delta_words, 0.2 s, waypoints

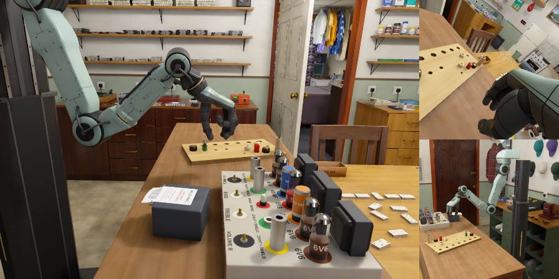R 30 242 875, 5 100 1, 92 -5 38, 29, tips 20 32 149, 31 80 150, 8 80 150, -13 49 80. Base. Camera 388, 0 29 96, 100 -1 0

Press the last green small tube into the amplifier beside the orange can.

R left 11 down 7 away 53 ccw 1t500500500i500499501m500499500r500500500 B500500500
